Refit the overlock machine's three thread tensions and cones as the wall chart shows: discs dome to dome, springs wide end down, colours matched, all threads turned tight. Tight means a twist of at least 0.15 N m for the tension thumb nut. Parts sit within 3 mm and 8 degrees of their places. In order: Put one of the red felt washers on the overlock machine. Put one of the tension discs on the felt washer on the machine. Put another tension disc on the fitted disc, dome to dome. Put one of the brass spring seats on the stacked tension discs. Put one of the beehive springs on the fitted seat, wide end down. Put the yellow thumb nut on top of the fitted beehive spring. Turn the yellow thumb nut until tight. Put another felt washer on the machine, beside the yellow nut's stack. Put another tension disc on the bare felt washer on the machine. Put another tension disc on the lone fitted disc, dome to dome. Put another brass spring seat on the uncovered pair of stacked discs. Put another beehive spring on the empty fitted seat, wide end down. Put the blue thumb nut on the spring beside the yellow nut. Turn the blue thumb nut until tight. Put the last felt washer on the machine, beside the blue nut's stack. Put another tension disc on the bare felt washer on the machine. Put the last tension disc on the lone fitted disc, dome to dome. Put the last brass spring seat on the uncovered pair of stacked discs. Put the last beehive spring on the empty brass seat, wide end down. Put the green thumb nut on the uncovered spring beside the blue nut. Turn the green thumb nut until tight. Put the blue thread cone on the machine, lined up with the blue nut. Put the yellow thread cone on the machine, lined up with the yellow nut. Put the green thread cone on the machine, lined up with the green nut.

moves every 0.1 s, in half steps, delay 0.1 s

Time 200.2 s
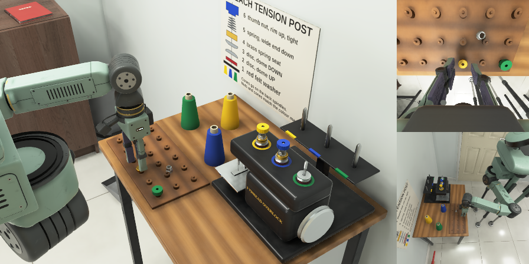C536 R454663452500600500551500414035e369609423

R500510500500500500479
hold
hold
hold
hold
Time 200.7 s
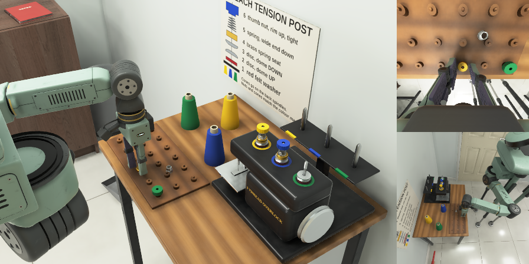C536 R454666452500600500551500414024e369610423

hold
hold
hold
R500492500500500500504
R503482499
R505468497
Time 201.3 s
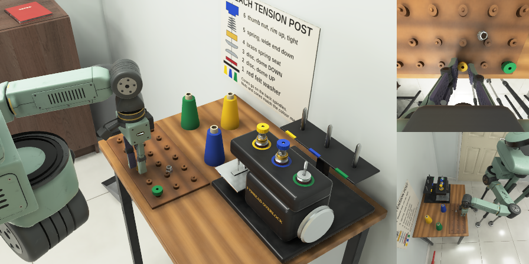C536 R454665452500600500551500414021e369610423

R512458495
R530448484
R550446474
R565446466
R573446462
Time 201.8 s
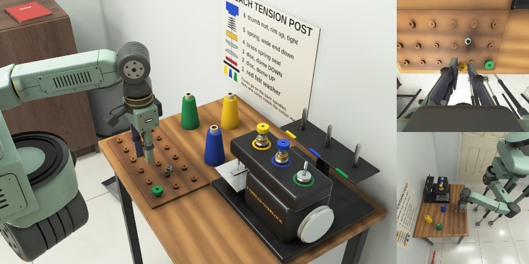C536 R460654449500600500551500414021e373603427

R575448461
R580450460
R580452459
R579454458
R580456459
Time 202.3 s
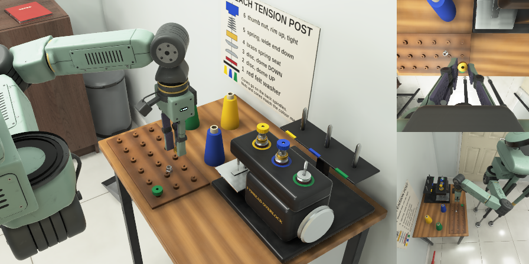C536 R483639437499600500551501414021e392592439

R580458459
R580458459e585458517
R580460459e585458510
R580462459e587462505
R583462457e590466501
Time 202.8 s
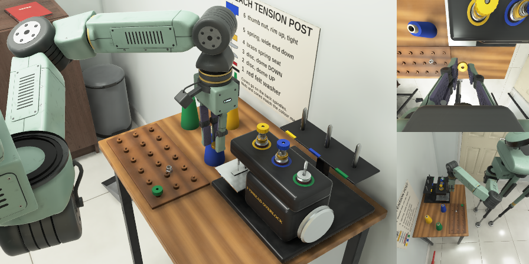C536 R505627426499600500551500414021e415581444

R585464456e594468496
R584466455e591470491
R583470457e588474486
R585472456e593482484
R583480457e596510489
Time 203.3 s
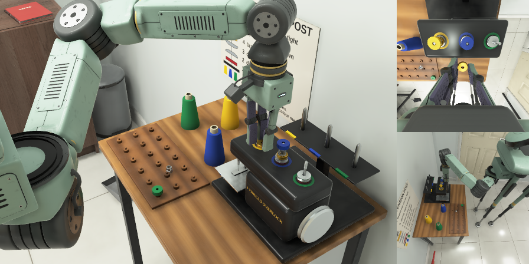C536 R528618414499600500551500414021e441572442

R578486460e590516487
R565500468
R550512474
R528518486
R510518495
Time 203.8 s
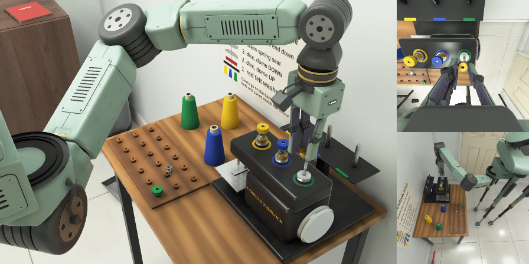C536 R545617405499600500551500414021e462574438

hold
hold
R500500500
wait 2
R500506500
R499512502
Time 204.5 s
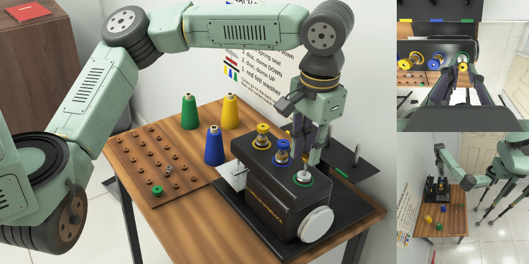C536 R545619405500600500551500414021e463575439

R499518502
R500522500
R501526498
R500530500
R498528499
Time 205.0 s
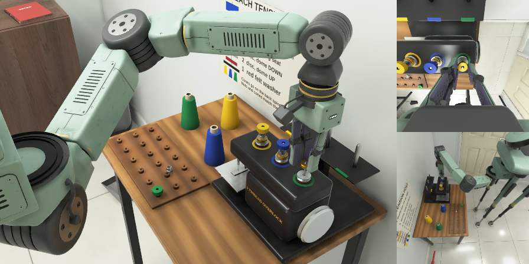C536 R545624405500600500551500414021e463577440

R500522500
R500512500
R500506500500500500514
R500502500
R500502500
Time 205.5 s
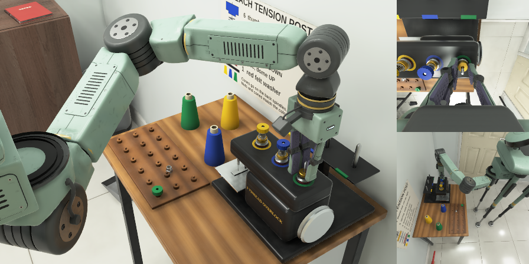C536 R545629405500600500551500414023e463580441

hold
hold
hold
R500486500500494500500
R499470502500488500500
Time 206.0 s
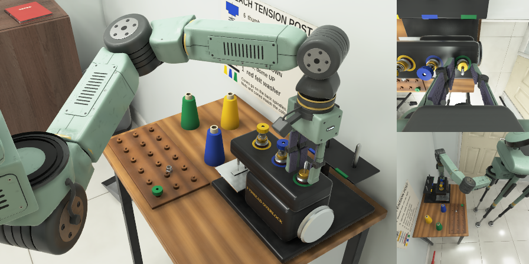C536 R545629405500600500552500414036e463580441

R494450504500486500500
R487438508500486500488
R465436523500486500500
R442446536500486500500
R426472548500486500500
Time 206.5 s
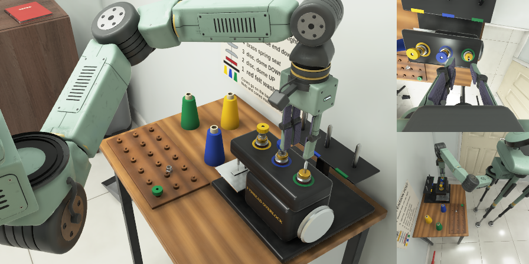C536 R540615408500600500563500422029e459573439

R420500552500486500500e410500518
R418520554499486502500
R418530554499486502500
R423538551499486502500
R425544552499486502500
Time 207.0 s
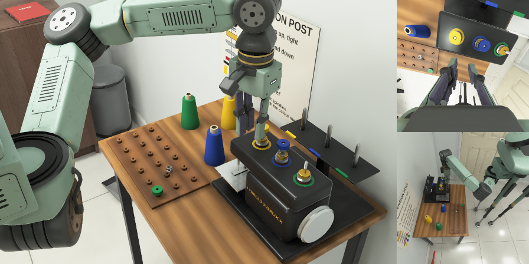C536 R521616421501600500571500430024e435575444

R425548550499486502500
R427552546500486500500
R428554546500486500500e418530493
R431554545499486502500
R434556544499486502500
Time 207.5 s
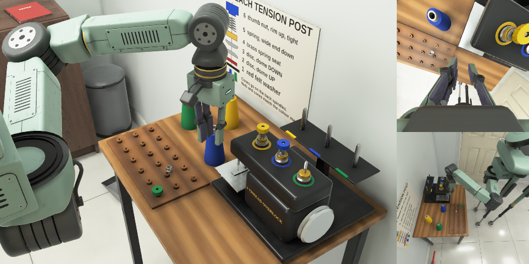C536 R499631435501600500581499441024e412584444

R431562545500486500500
R434564544502486501500
R434566542502486501500
R442564538499486502500
R445564535499486502500
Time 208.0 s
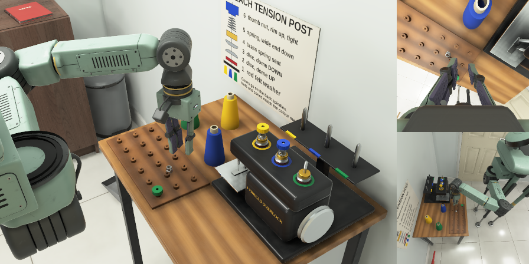C536 R481648447500600500588500452024e393594440

R460556527500486500500
R471548518502486501500
R486534510502486501500
R494522504500486500500
R497510501
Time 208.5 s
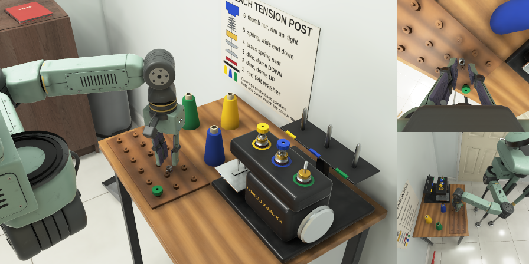C536 R473660452500600500593500463024e384602436

hold
hold
hold
R502514501
R502528501
R500530500
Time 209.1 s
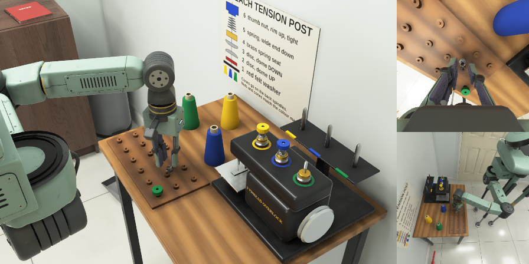C536 R473661452500600500594500466024e384603436

R500522500
R500514500
R500510500500500500488
hold
hold
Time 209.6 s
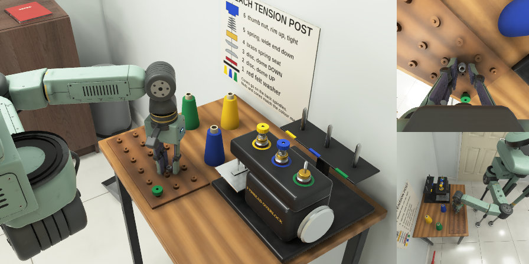C536 R473668452500600500594500466023e384606436

hold
hold
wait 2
R500492500
R500482500
R503468499500506500500
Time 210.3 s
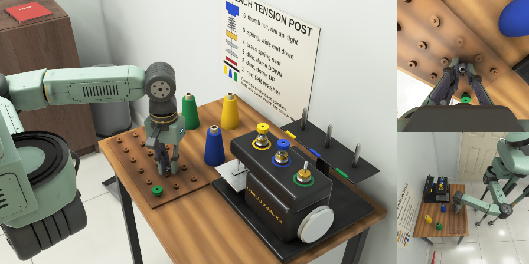C536 R473668452500600500594500466015e384605436

R508456496500512500500
R521444486500514500500
R538436474500516500500
R553434465500516500500
R561436461500514500500
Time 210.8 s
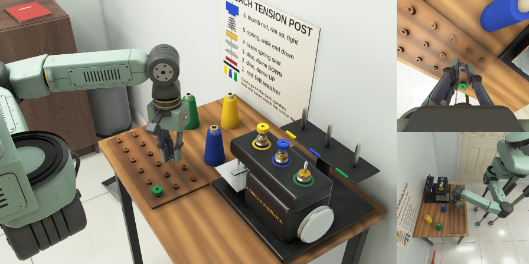C536 R477655449500600500590500457015e388599438

R563442459500514500500
R566444456500516500500
R569448455498516499500
R572448454498516499500
R571452455500514500500
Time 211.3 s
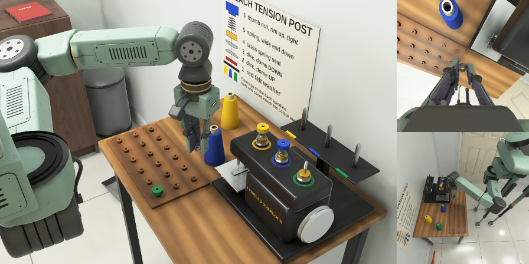C536 R495638438500600500583500444015e405589444

R572454454500514500500
R574454452500516500500
R576454453500516500500
R577458451501516498500
R577460449501516498500
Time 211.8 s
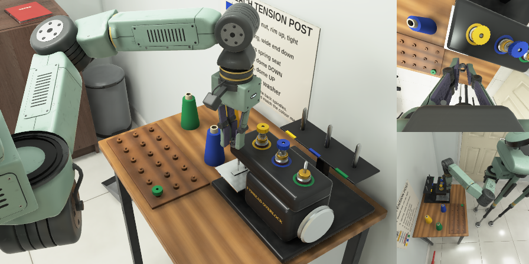C536 R512627427499600500575501434015e428581446

R575464450498514499500
R577468449498514499500e584474479
R577476451501516498500
R574482452501516498500
R561498461501514498500
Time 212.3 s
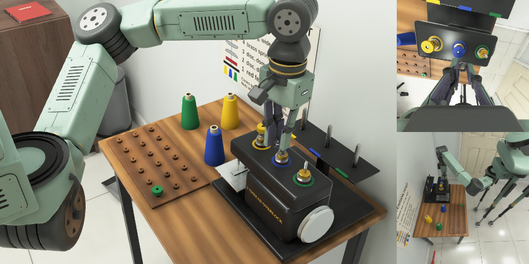C536 R535617412499600500564500423015e452574441

R546512468501514498500
R524518485501516498500
R510518495501514498500
R503512499498508499500
hold
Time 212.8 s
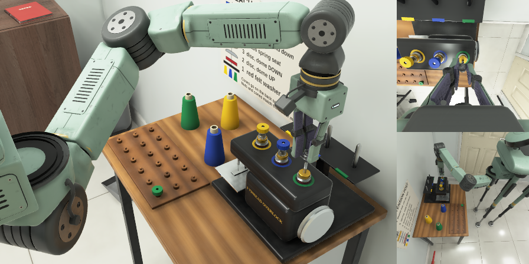C536 R545619405500600500553500415015e464576439

R499500502500502500500
hold
hold
R500506500
R500514500
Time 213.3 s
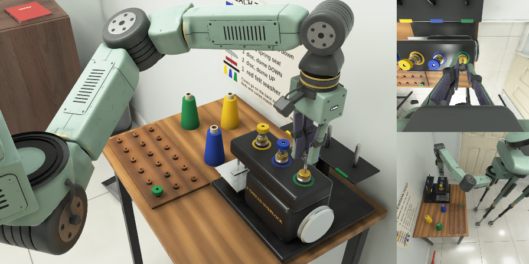C536 R545619405500600500551500414015e464576439

R500522500
R500528500
R500530500
R500528500
R500518500
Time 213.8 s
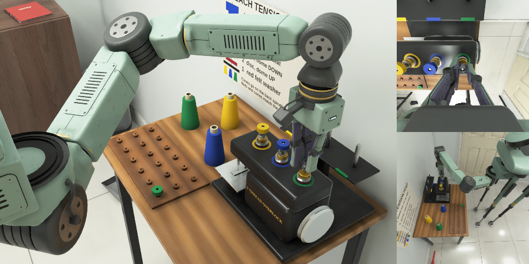C536 R545624405500600500551500414015e464579440

R498508499500500500520
hold
R500500500500498500500
hold
hold
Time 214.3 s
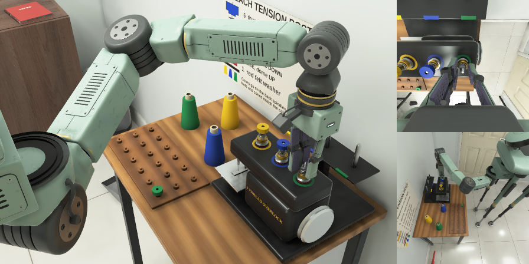C536 R545628405500600500552500414026e463580441

hold
hold
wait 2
R500486500500488500500
R498470499500478500500
R491452503500472500500
